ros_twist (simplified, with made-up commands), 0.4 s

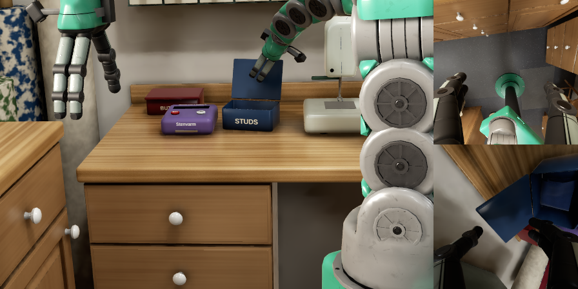R 1033 -139 167, 79 -11 -60, -35 73 -59, 78, tips 0 -48 145, 12 47 147, -12 47 147. L 335 536 310, 0 0 -100, 75 -67 0, 126, tips 0 75 145, 12 -74 147, -12 -74 147. Camera -598 789 530, 86 -41 -30, -44 -90 -4

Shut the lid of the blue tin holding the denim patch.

right_twist: {linear: {x: 0.026, y: -0.021, z: -0.087}, angular: {x: 0.03, y: 0.01, z: -0.01}}
right_gripper: {position: 0.079}
right_thumb: {thumb_x: 0.000, thumb_y: 0.000, thumb_z: 0.000}
right_index: {index_x: 0.000, index_y: 0.000, index_z: 0.000}
right_middle: {middle_x: 0.000, middle_y: 0.000, middle_z: 0.000}
left_twist: {linear: {x: 0.000, y: 0.000, z: 0.000}, angular: {x: 0.00, y: 0.00, z: 0.00}}
left_gripper: {position: 0.126}
left_thumb: {thumb_x: 0.000, thumb_y: 0.000, thumb_z: 0.000}
left_index: {index_x: 0.000, index_y: 0.000, index_z: 0.000}
left_middle: {middle_x: 0.000, middle_y: 0.000, middle_z: 0.000}
